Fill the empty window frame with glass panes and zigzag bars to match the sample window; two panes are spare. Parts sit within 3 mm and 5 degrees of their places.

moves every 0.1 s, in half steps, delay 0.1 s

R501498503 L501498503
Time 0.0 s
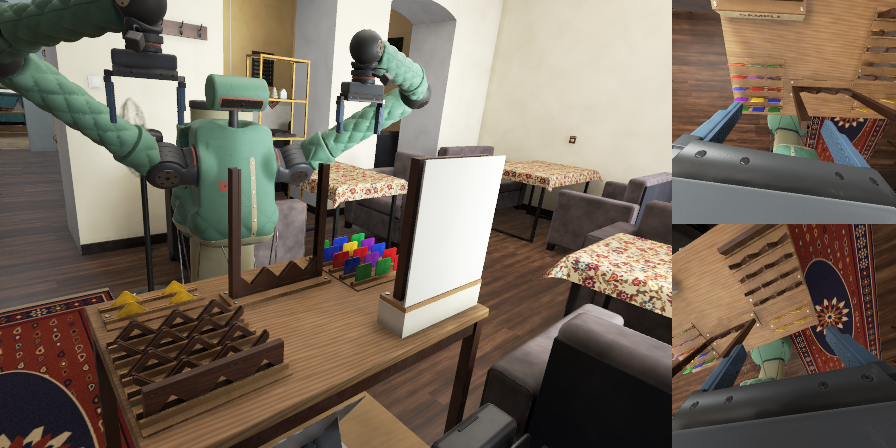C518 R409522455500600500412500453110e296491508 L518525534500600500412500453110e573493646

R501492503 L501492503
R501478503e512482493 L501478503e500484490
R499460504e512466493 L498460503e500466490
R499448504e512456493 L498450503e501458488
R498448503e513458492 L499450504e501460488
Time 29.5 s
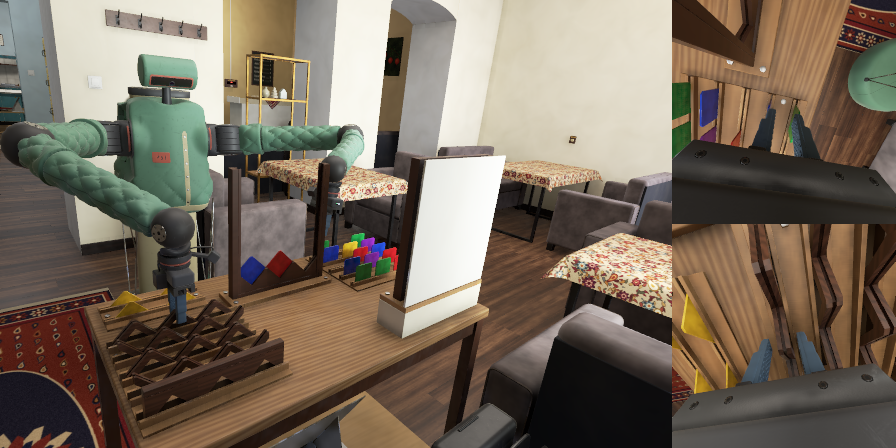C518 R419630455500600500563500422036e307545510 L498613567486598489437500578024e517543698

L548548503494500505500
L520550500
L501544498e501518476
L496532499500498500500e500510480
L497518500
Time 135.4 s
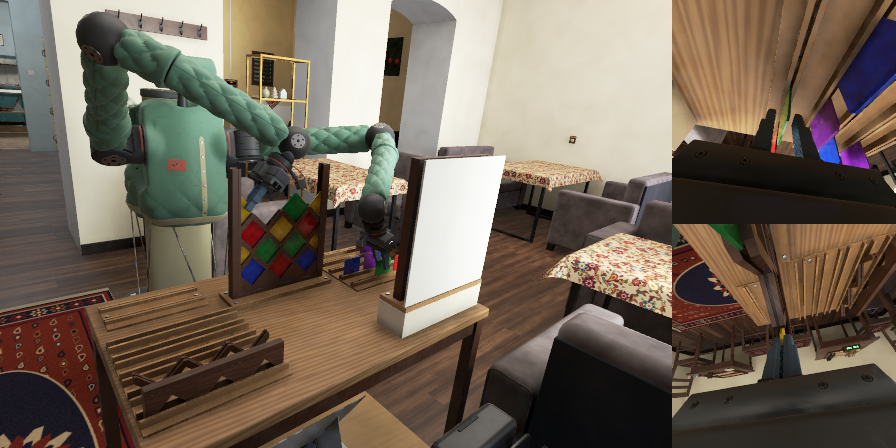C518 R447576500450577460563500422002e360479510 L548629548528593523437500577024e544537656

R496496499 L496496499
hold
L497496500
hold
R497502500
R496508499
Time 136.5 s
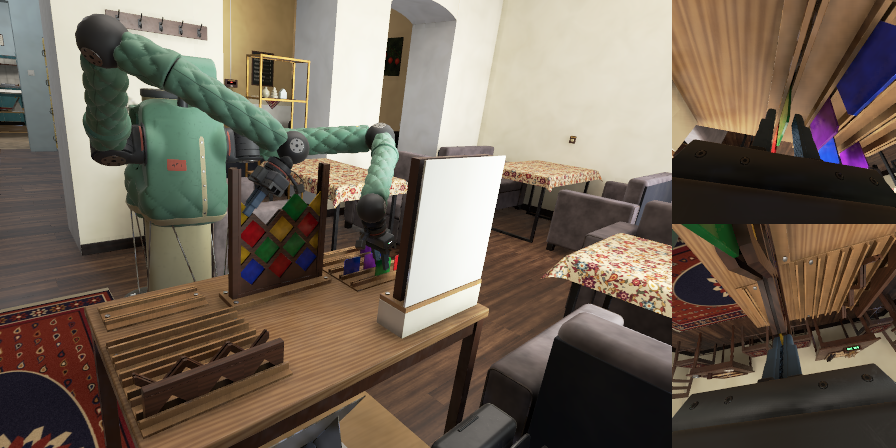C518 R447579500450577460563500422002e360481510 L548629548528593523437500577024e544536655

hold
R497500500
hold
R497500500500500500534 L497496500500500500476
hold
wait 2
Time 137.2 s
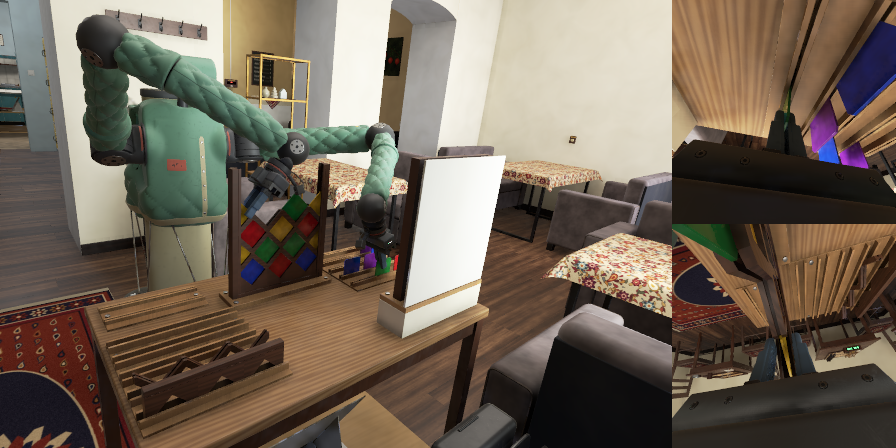C518 R447580499450577460563500422033e360481509 L548629548528593523437500577002e544537655

R496496502
R499486504 L499486502
R504472508 L499476502
R501456518501500498500 L494460501
R496446529504500495500 L490446503499500502500
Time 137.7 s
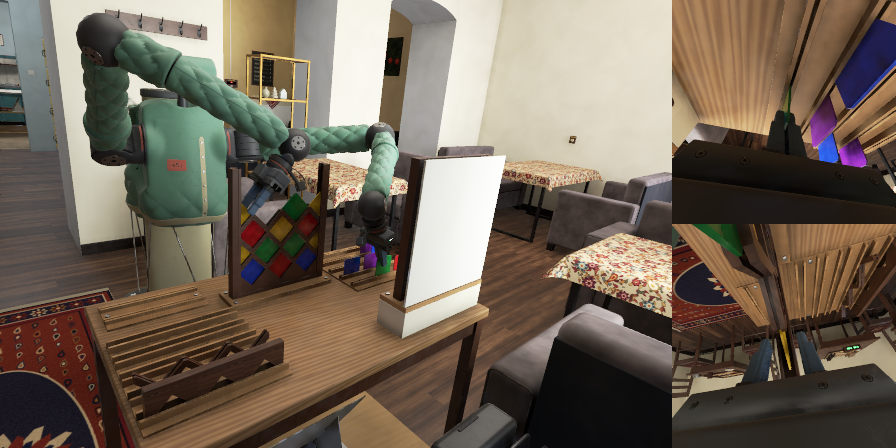C518 R448576501450577460563500422036e360480510 L548627548528593523437500578002e544536656

R468442544507500490500 L474432508496500505500
R437452555513500485500 L456426512494500508500
R411466544516500482500 L434426519492500511500
R396480523517500480500 L423428523489500515500e500492537
R392494498518500479500 L417436528488500516500e499492542
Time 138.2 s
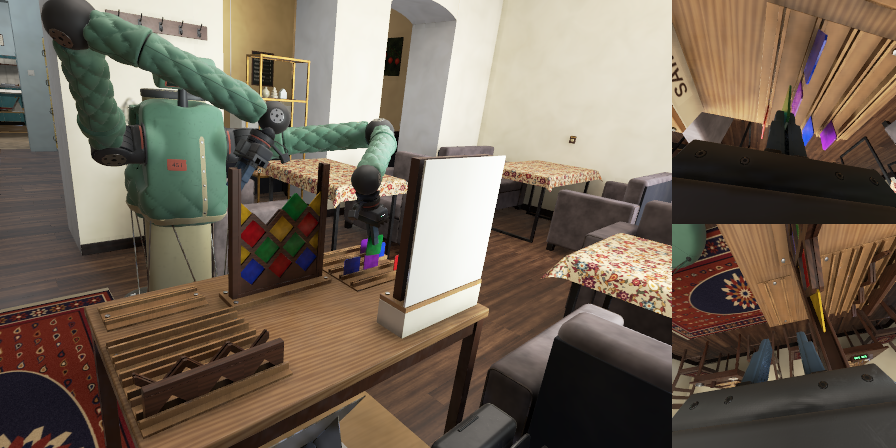C518 R434565511460586467563500423036e342472509 L537609551521596517437500578002e544532663

R395506480518500479500 L410440531487500518500e500498544
R411520452517502480500 L406446533487500518500e499502542
R435530430516502482500 L406448533487500518500e499504539
R465540412513500485500 L407450531487500518500e498502533
R491546404511500488500 L404452529487500518500e499502532
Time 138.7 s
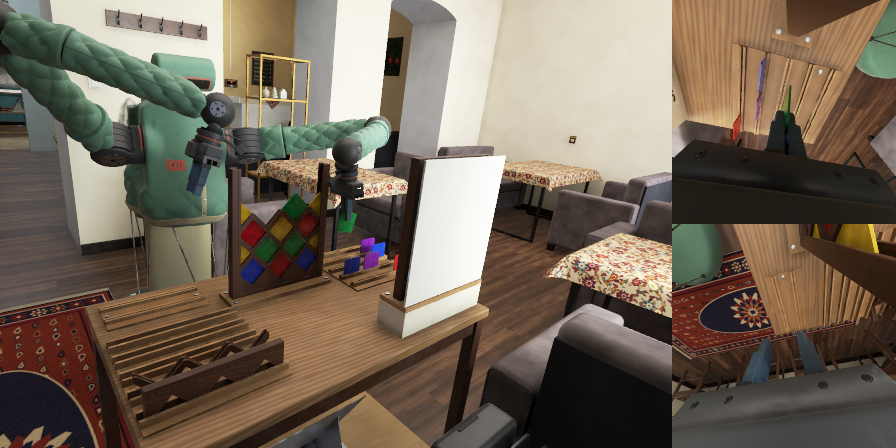C518 R412569500477595481563500422036e307479497 L514595559507600505437501578002e543531677

R511548401510500490500 L401452527489500519500e499500522
R521548401507500490500 L399450520489500519500e499494514
R524548403504500491500 L398450507487500518500
R526548407503500492500e530552472 L401450489488500516500
R527548406505500494500e539552474 L405452467491500513500
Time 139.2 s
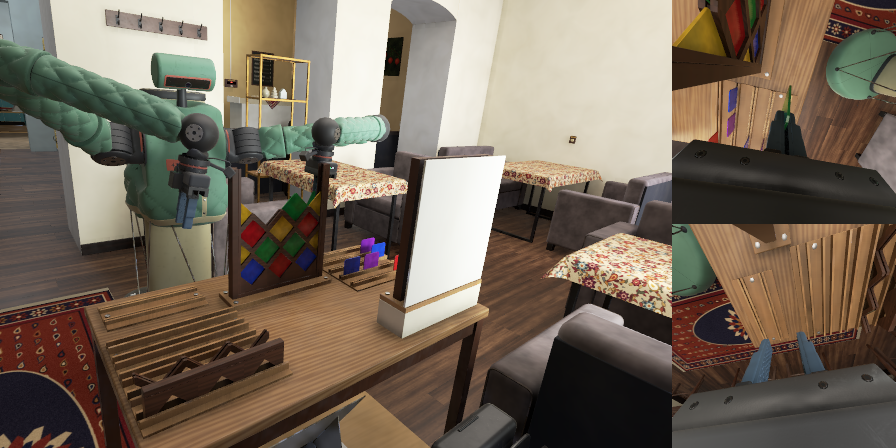C518 R416583474485598489563500422036e302494488 L488582564492599493437500578002e542530684

R531548404505500494500 L411454449492500511500
R531548406503500492500 L420456434492500511500
R532548409504500491500 L428458425492500511500e490464408
R533548408504500491500 L442462413492500511500e489466407
R530548408503500492500 L457466406490498510500
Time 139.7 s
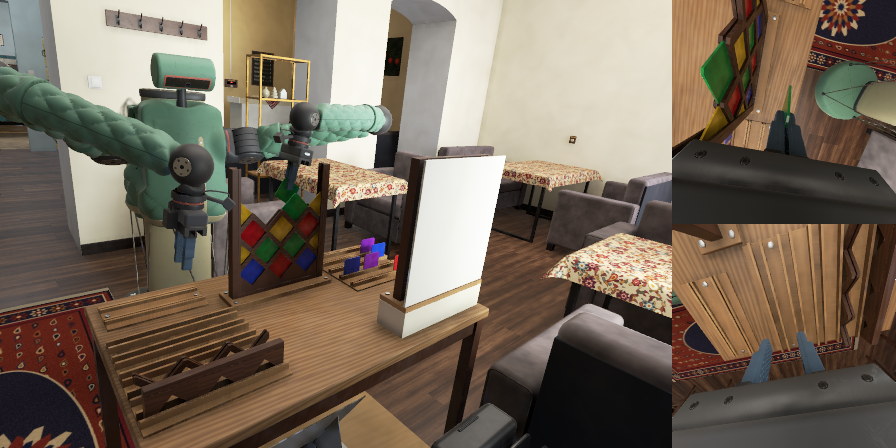C518 R425597448491599494563501422036e309508481 L467571547482597486437500578002e541521666

R532548409503500492500 L469472400489500512500
R534550410503500492500 L477476396489500512500
R532552412503500492500 L483486401489500512500
R530558415503500492500 L486494408490500510500
R524562426502500494500 L493510425491500508500e492516437
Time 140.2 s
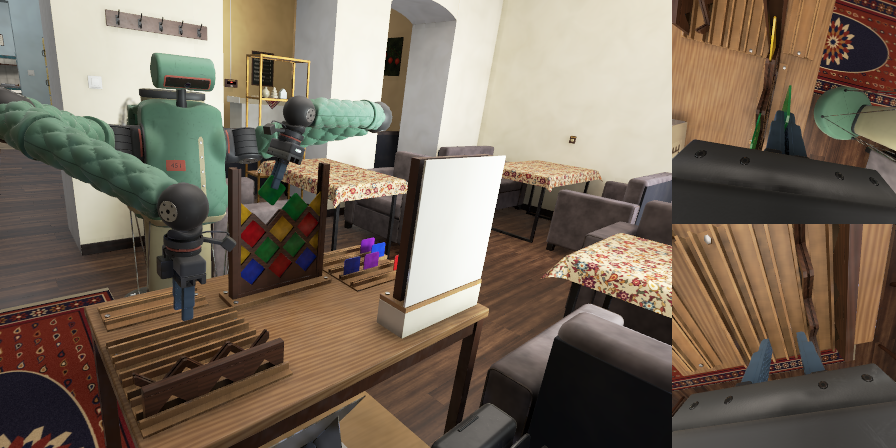C518 R434611423497600499563501422036e321524477 L461566521472594478437499578002e538517646

R520560445501500496500 L497526446494498505500e494516454
R512556467 L497532470
R506550485500498497500 L498528489497500500500
R501540496 L498520499
R500528500498500499500 L497514500
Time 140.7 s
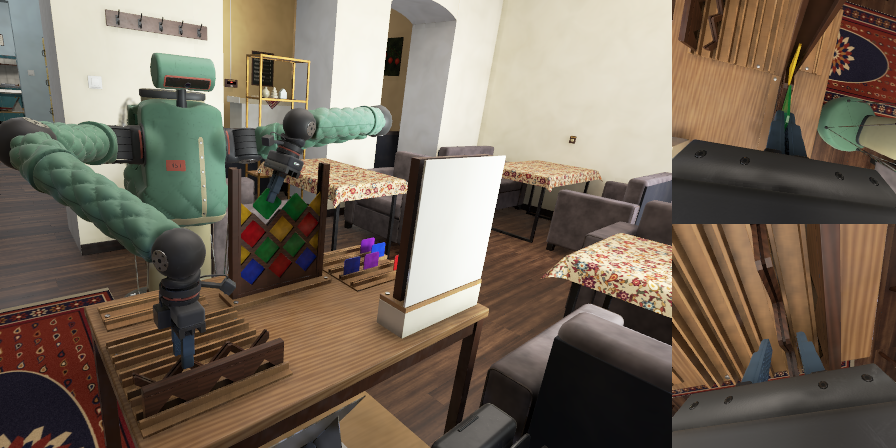C518 R438627412500600501563501423036e331538476 L461573511469592475437500578002e537520637

R499514502
R499504502 L497500500
hold
hold
L497502500
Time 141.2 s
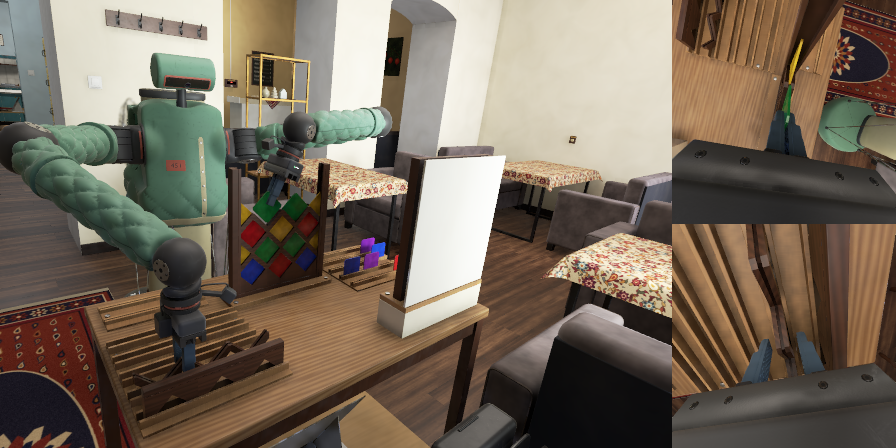C518 R438631412500600500563500422036e332541476 L460575511469592475437500578002e537521637

L496508499
L496510499
L497508500
L497506500
L497506500
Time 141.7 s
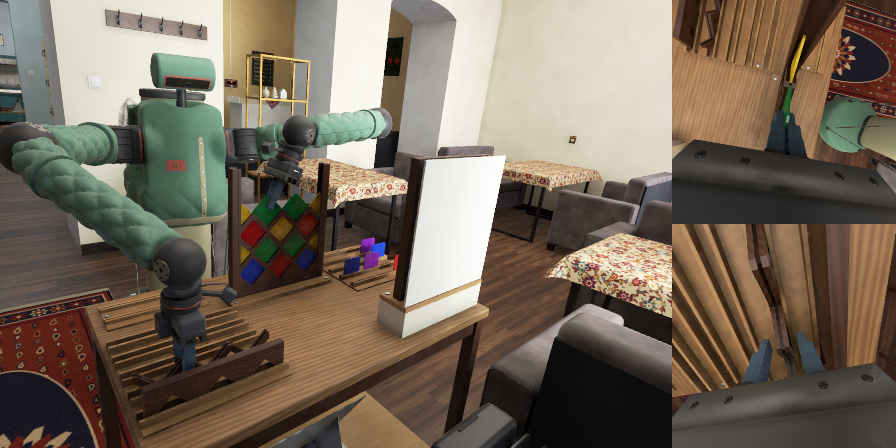C518 R438631412500600500563500422036e332541476 L460577511469592475437500578002e537522636

hold
L498500503500500500500
hold
hold
R499498502500500500464 L497500500500500500522
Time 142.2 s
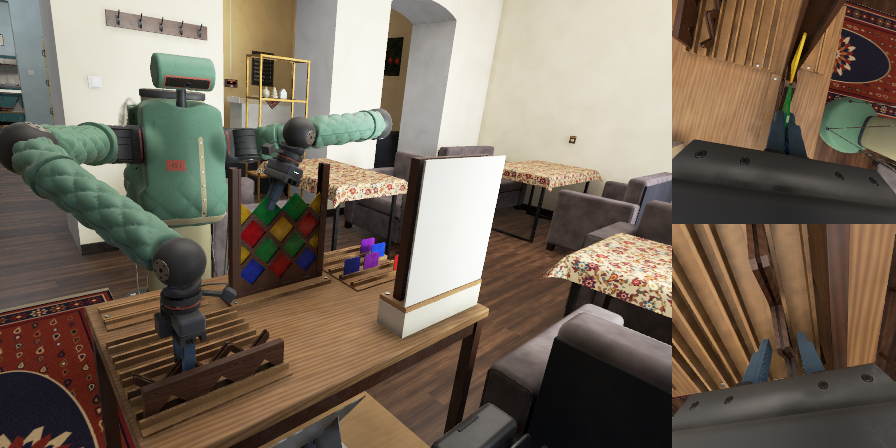C518 R438631412500600500563500422036e332541476 L460578511468591474437500578002e538522636

hold
hold
hold
R496494502 L496494502
R496484502 L496482502
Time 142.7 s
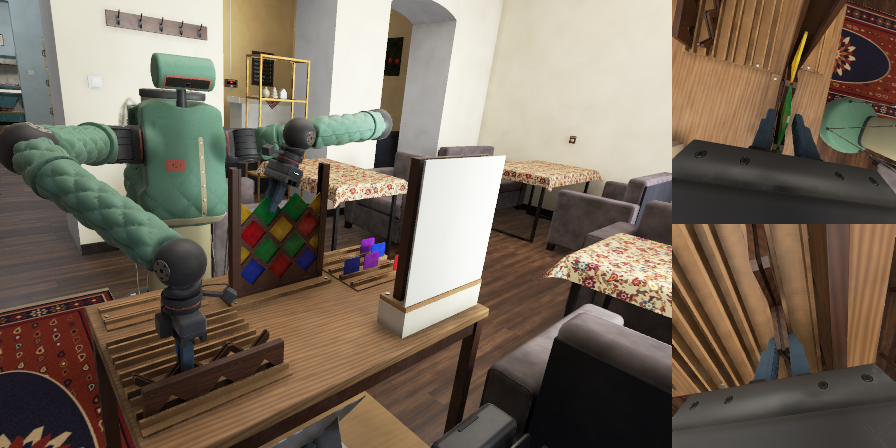C518 R438631412500600500563500422015e332541476 L460578511468591474437500578024e538523636

R496472502e519500504 L499468502
R496456505e516492505 L499450504
R500440510e512484507 L502438511
R504428525 L513436539501500498500
R506422539 L528446570504500495500
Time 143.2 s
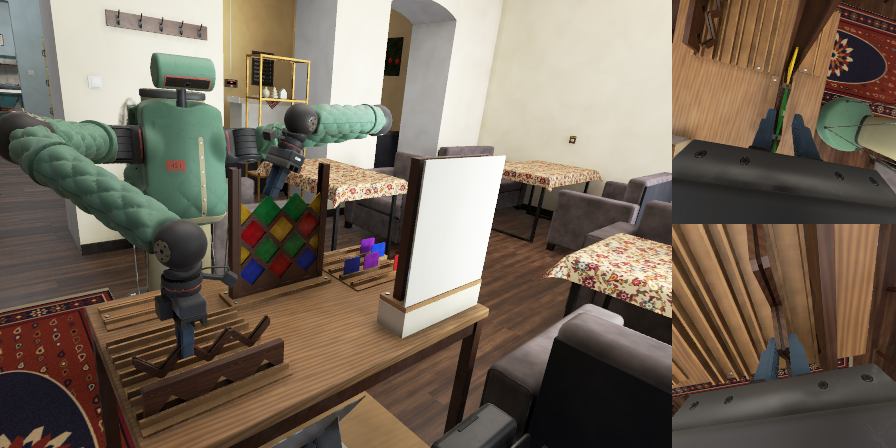C518 R438621414500600500563500422015e331535476 L461567513469591474437500578024e537519638

R510416554 L538462590504500495500
R511412565501500498500 L542480598505500496500e515512581
R513416569 L543492596505500496500e512516581
R512418571 L549500593506500495500
R514420572 L558508587505500494500
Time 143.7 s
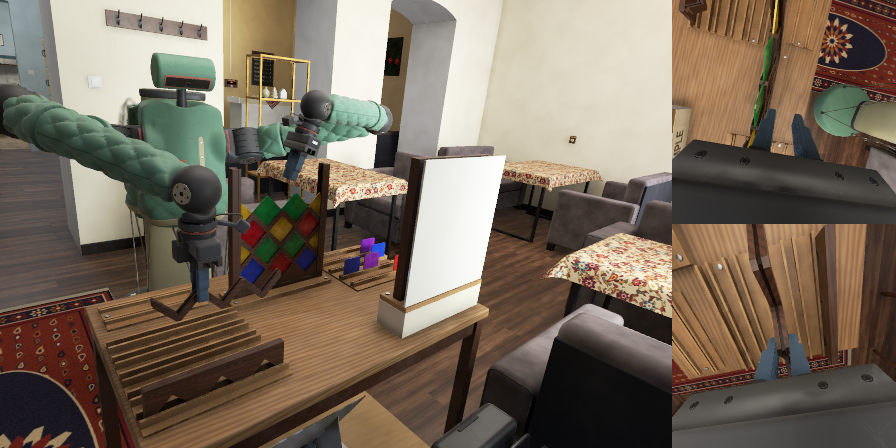C518 R442599430501600500563499422015e326522478 L473561537472593477437500578024e541520660

R516422573 L565516580504500495500
R516422576503500500500 L572526570505500496500
R515420578 L579536558505500496500e504540562
R514422575 L580548539505500494500e500530540
R514424575 L581558522507500490500
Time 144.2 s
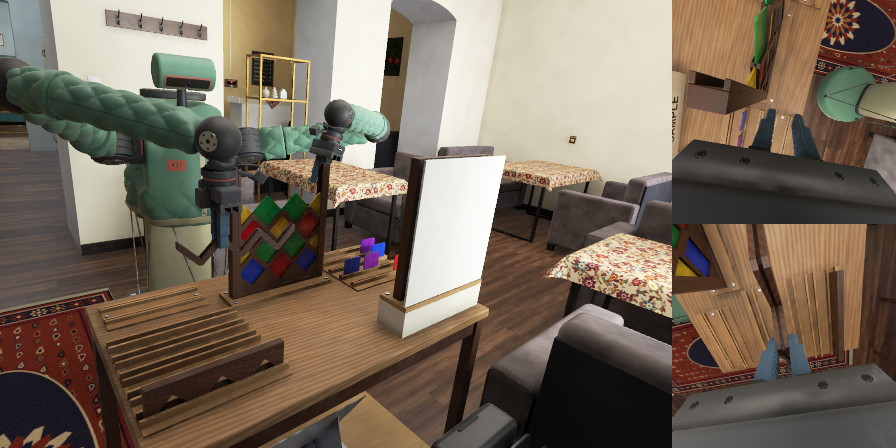C518 R446579450501600500563500422015e324509482 L492568555476595480437500578024e543530684

R516424573e519460521 L574568504511500488500
R518422577 L570578492512500487500
R518424577 L563580482511500485500
R518426577501500498500 L560582479510500483500
R516424579 L555586476512500484500e506504445
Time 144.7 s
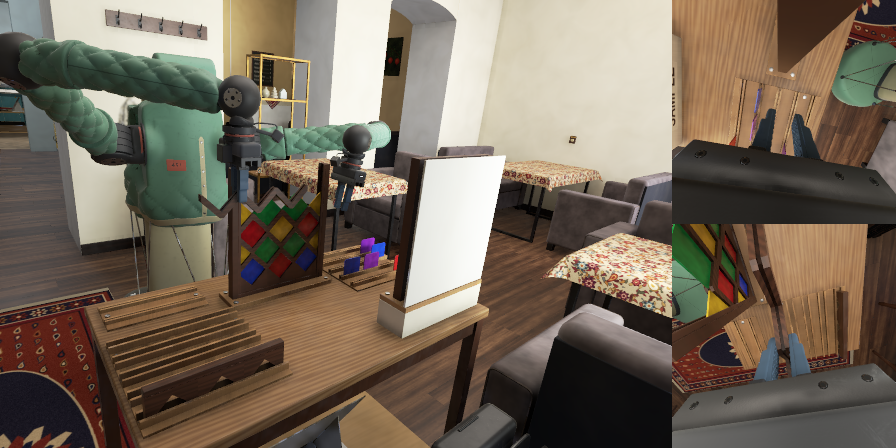C518 R452559470501600501563500422015e325496488 L512589554486598490437499578024e543536685

R515428581 L549586474513500482500e506504438
R518426583 L541590471514500481500e506506425
R520432581 L529588471514500481500e504504421
R518434587501500498500 L513586475511500481500e501504421
R515444591 L499576482509500484500
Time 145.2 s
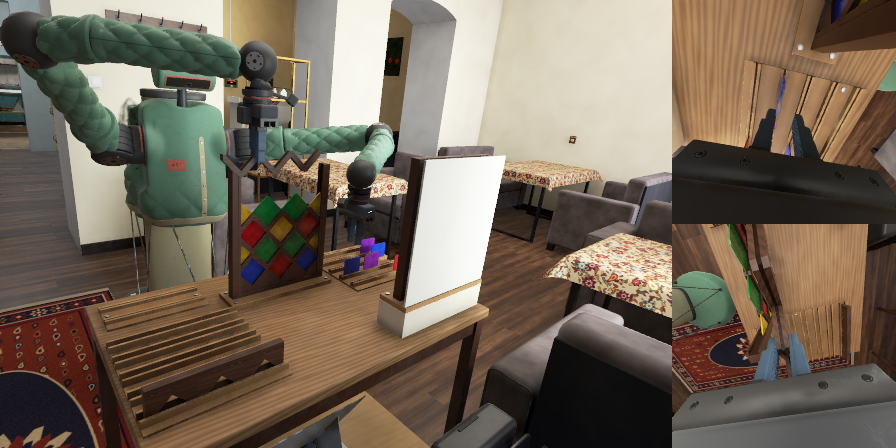C518 R457541492501600501563500422015e328485495 L524613547501600502437499578024e545537671

R509464589504500498500 L493562490
R507490582504500498500 L494550498501500496500
R504520555 L496538502
R501540523501500498500 L497522500
R496542505 L498512499
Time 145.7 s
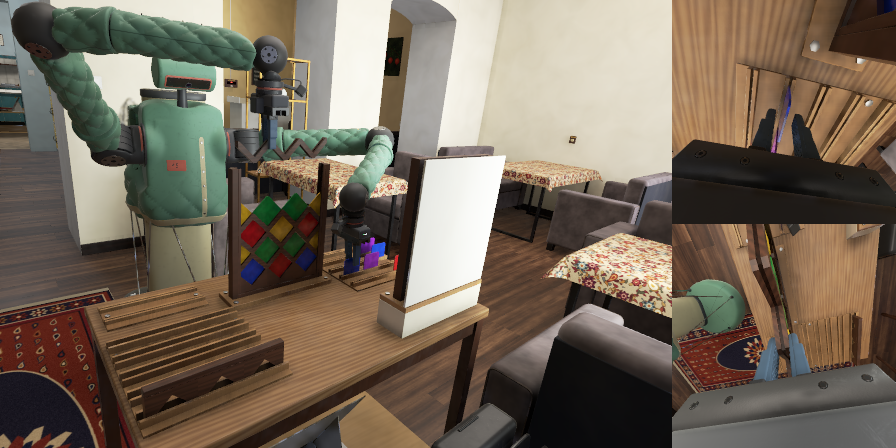C518 R460538511503600502563500422015e332479500 L523628546507600505437500578024e545540662

R494534501
R496520502
R498510503 L498494503500500500500
R498502503
R497500500
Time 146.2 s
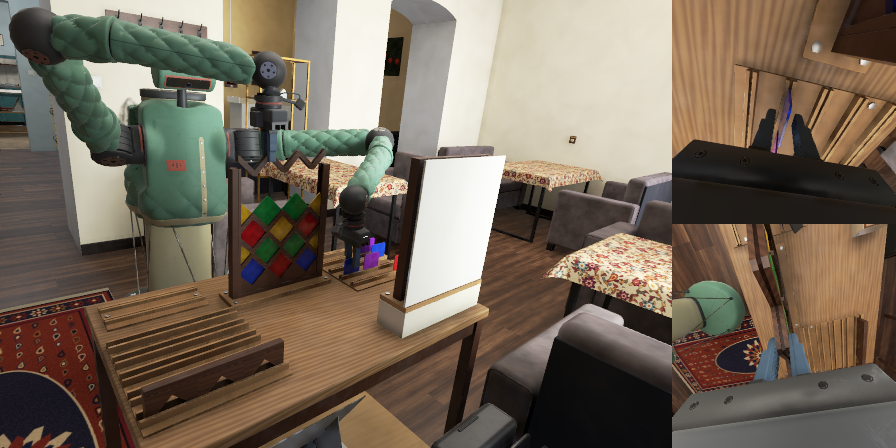C518 R460545511503600503563500422015e332482498 L523629546507600506437500578024e545541662

hold
hold
hold
hold
R496502502
R497508500
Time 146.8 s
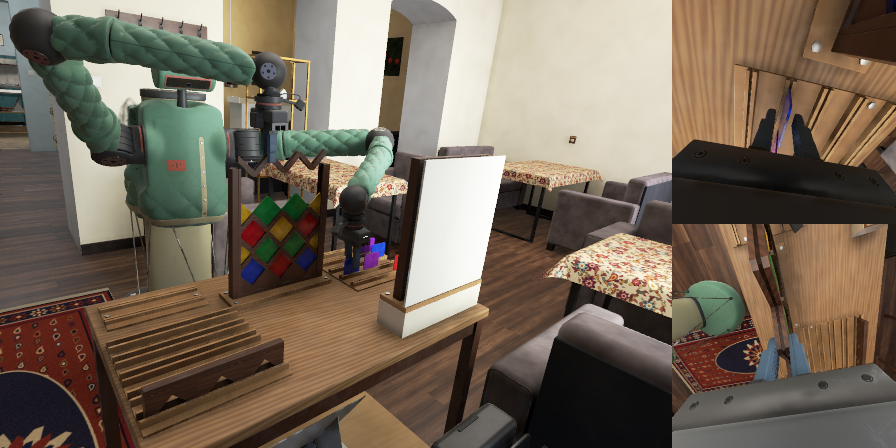C518 R460546511503600503563500422015e332482498 L523629545507600506437500578024e545541662

R497510500
R497510500
R496508499
R494506498498500499500
R493504500497500500500
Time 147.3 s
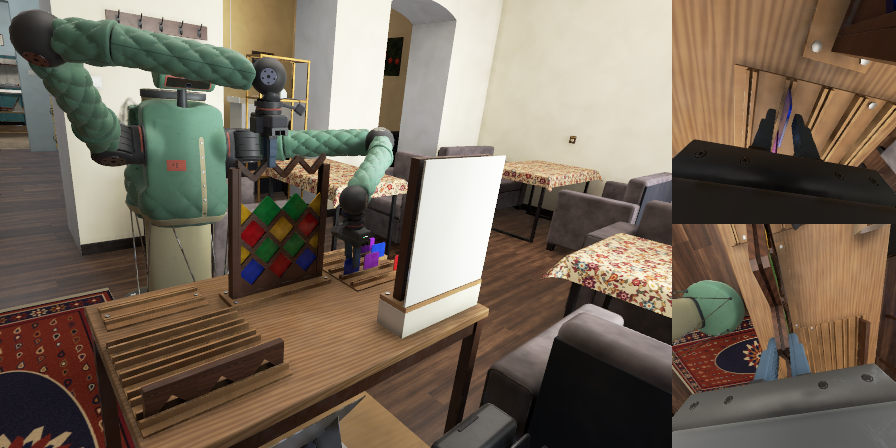C518 R460549510503600503563500422015e332483497 L523629545507600506437500578024e545541662

R494504501496500502500
R497510500496500505500
R499516502498500503500
R499530502e522516494
R496542499e520520490
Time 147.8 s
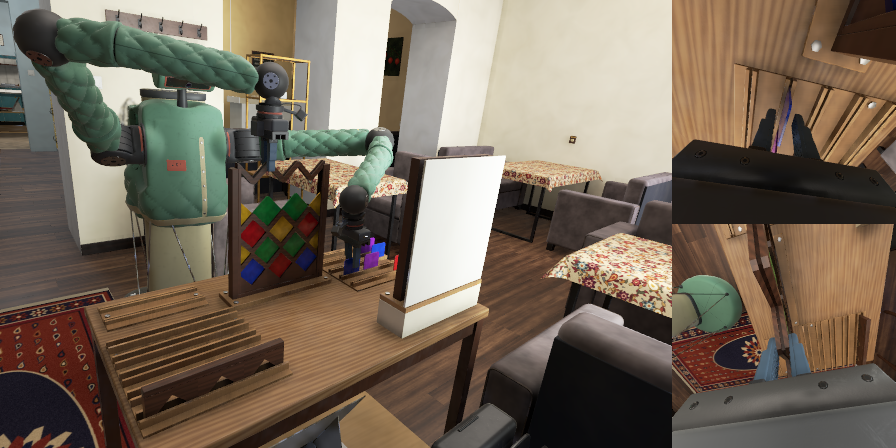C518 R460552511500600499563500422015e334483498 L523629546507600506437500578024e545541662

R496550499
R497552500
R497546500
R496538502
R496526502
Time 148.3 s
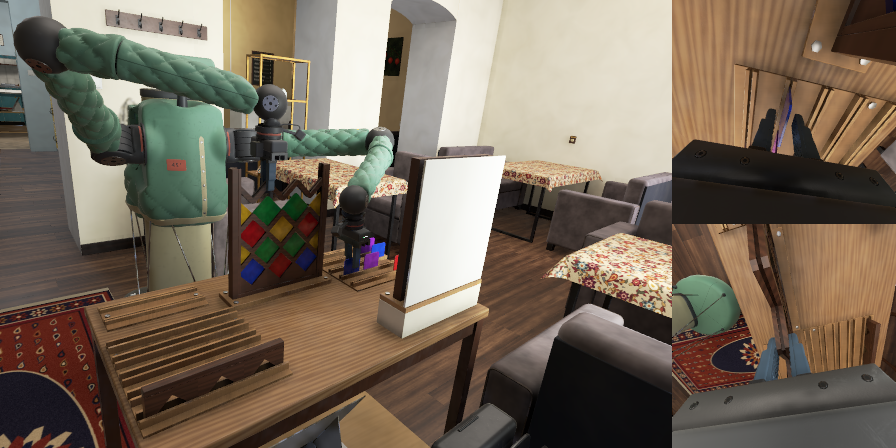C518 R460565510500600500563499422015e335487495 L523629546507600506437500578024e545541662

R497518500
R497512500
R497510500
L497496500
R497500500
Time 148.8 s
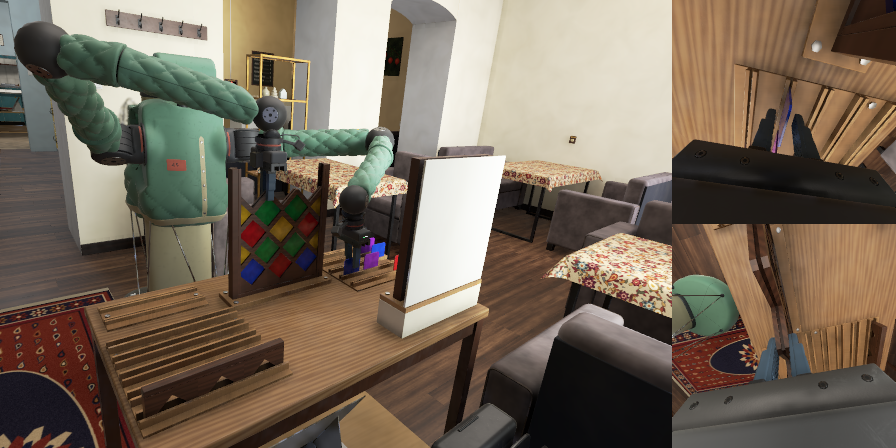C518 R460571510501600500563499422015e336489494 L523629546507600506437500578024e545541662

hold
hold
R497498500499500502521 L497496500500500500476
hold
hold
hold
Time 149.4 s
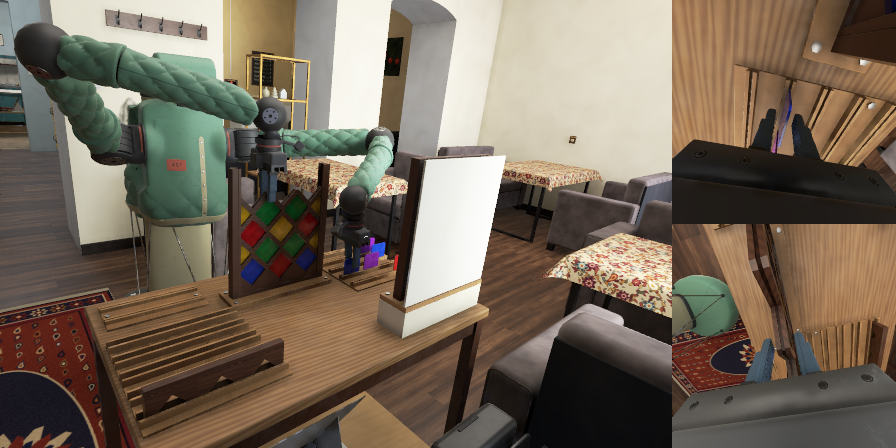C518 R460571510500600500563500422036e336489494 L523629545507600506437500578020e545541662

R496496502
hold
R497490500 L499490502
R497476500 L499480502
R490460503 L498464503
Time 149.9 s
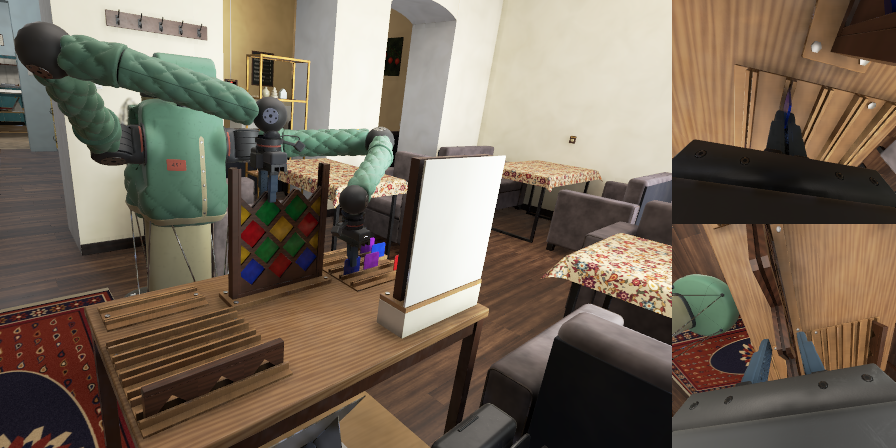C518 R460571510500600500563500422036e336489494 L523629545507600506437500578002e545541662

R477448508501500498500 L495448504498500503500
R451450513 L489434512494500508500
R418462517502500497500 L485422521491500513500e499490542
R396482510504500495500 L474410528485500517500e499494556
R389498496505500496500 L462406532483500520500e497498562
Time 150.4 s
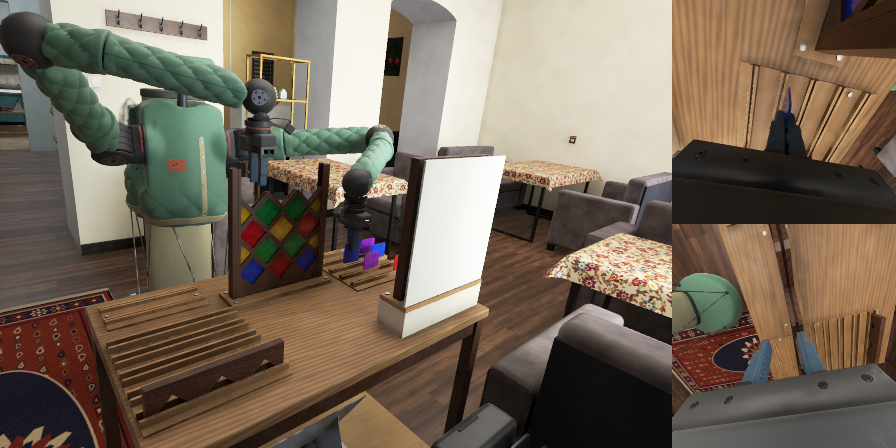C518 R450560513501600500563499422036e325484495 L522615548501600501437500578002e545538670

R397512471505500496500 L455406531485500521500
R411522445505500496500 L448404527483500523500
R434526421505500496500e433542476 L441404519483500523500
R463532408504500498500 L438406514485500521500
R489534400501500498500 L434408506485500521500
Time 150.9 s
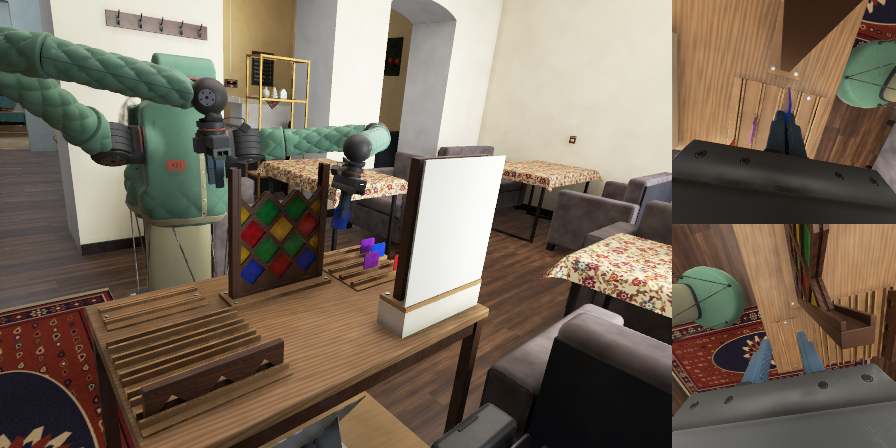C518 R426564503506600505563500422036e298491490 L510590555483598486437501578002e543538687

R506540400 L431410496486500519500
R518544404 L427414481487500518500e500478480
R527548403497500500500 L420418466488500516500e501470461
R530548405496500502500 L420430454489502515500e501466444
R533548408 L423438443491502513500
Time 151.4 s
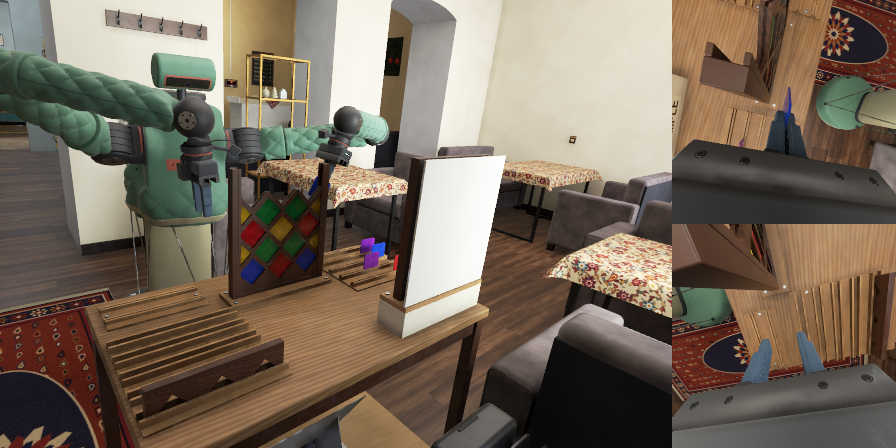C518 R429575476506600505563500422036e300501484 L491567552468591474437500577002e543534687

R536548407496500502500 L425442433489500512500
R535548409 L432448428490498510500
R536548410496500502500 L435452420490500510500e495470409
R536548410 L438456415492500511500e491470407
R538550411496500502500 L439462411491500513500e489476403
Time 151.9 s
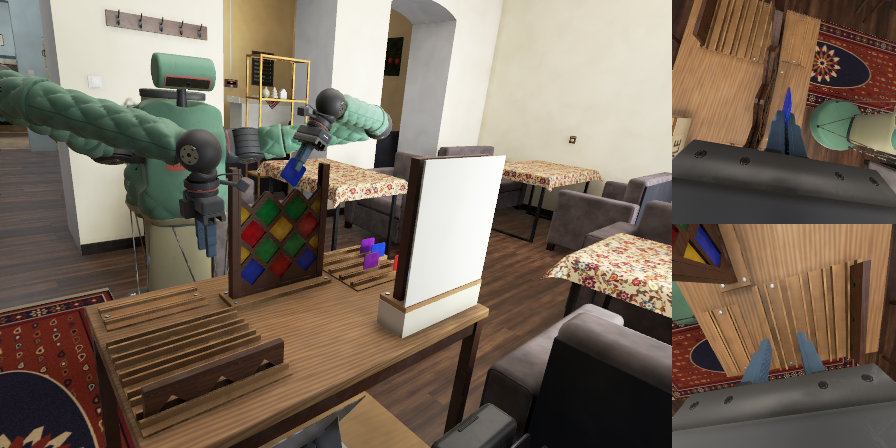C518 R438589451504600504563501422036e314512480 L473554534459585467437500578002e542524668

R536552410 L440470409489500512500
R535550412496500502500 L447490417491500508500
R535552412 L451514429492500507500
R538554414494500501500 L459534445
R536558417 L469544465496498502500
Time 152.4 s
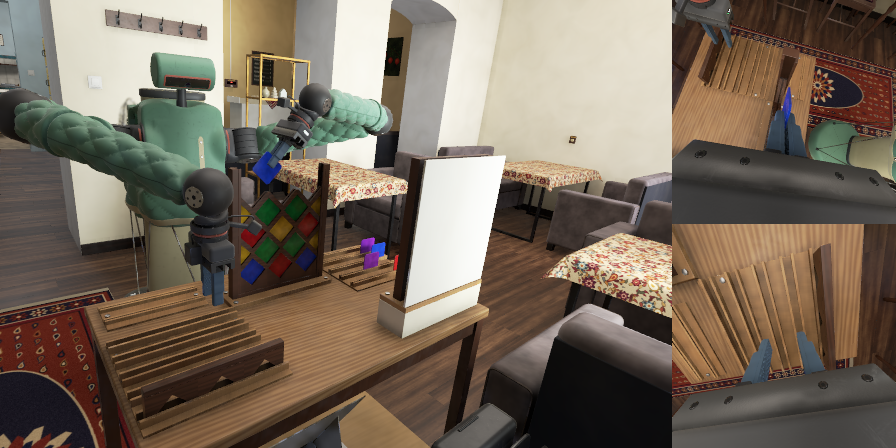C518 R448604426501600503563501423036e333525479 L459550511451578461437499578002e539520646

R531558428 L476542482
R524560443497500500500 L482534491
R516560462 L485522494
R507556480 L489514495
R500544493497502500500 L492506497
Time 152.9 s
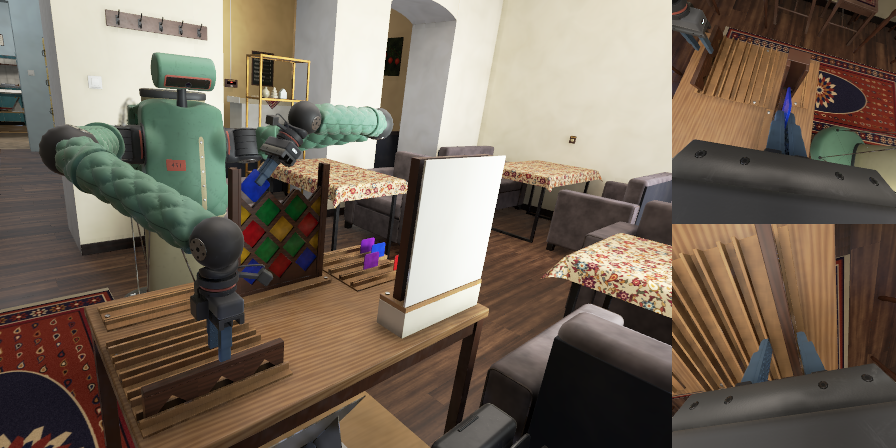C518 R456620409500600501563501423036e352542481 L453560505450577459437500578002e538522639

R499532502
R499516502
R499506502
L497498500
hold
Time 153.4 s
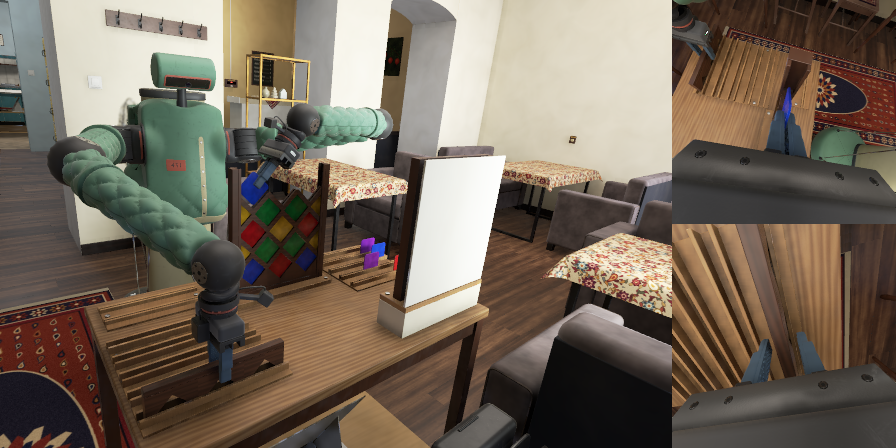C518 R456629407500600500563500422036e355547482 L453561504450577459437500578002e538523639

hold
hold
L496502499
L494506498
L494508498
L494506501
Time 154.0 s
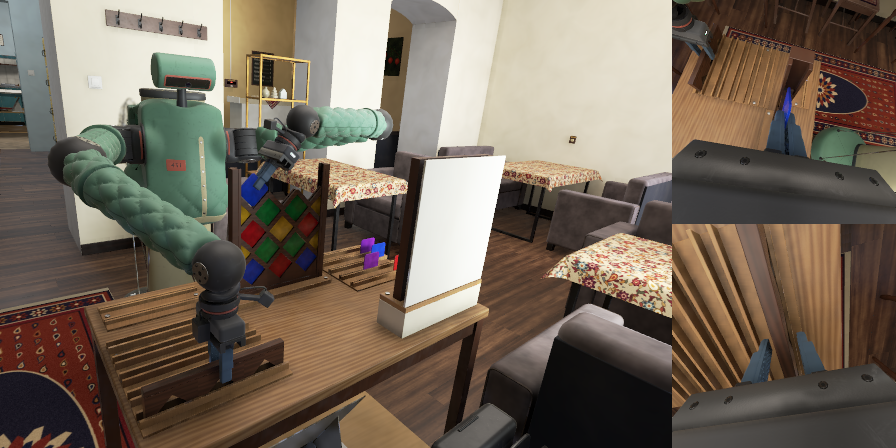C518 R456629408500600500563500422036e355547482 L452562504450577460437500578002e538523638

L494506501
L497506500
R496496502 L497502500
hold
hold
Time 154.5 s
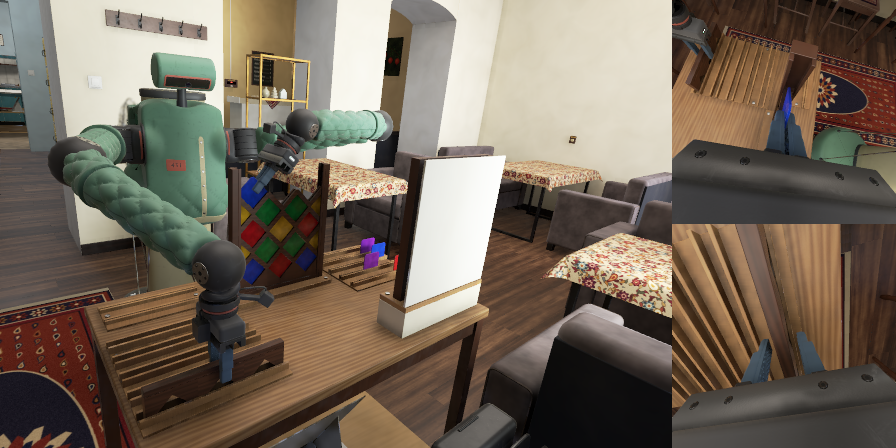C518 R456629408500600500563500422036e355547482 L452564504450577459437500578002e538524638

L497500500500500500522
hold
hold
hold
L496494502
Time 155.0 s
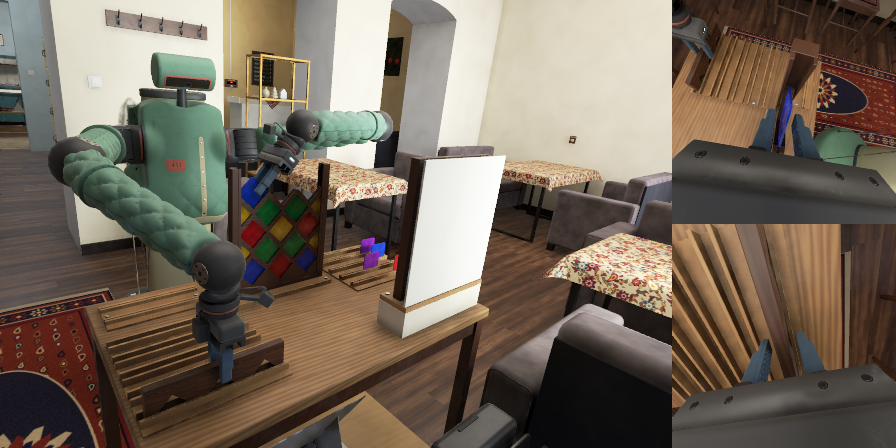C518 R456629408500600500563500422036e355547482 L452565504450577459437500578024e539524638

L496482502
L497468500
L499450502e493484490
L507436508502500497500
L532432524506500492500
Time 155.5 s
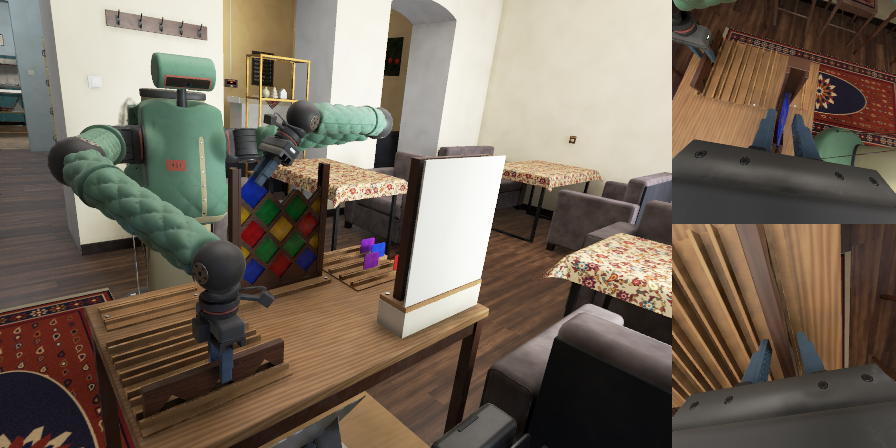C518 R456629408500600500563500422036e355547482 L452557504450577460437500577024e538522638

L559438538508500489500
L580450549512500487500
L587466554515500483500
L592478557516502482500
L595484557514502481500e503494537
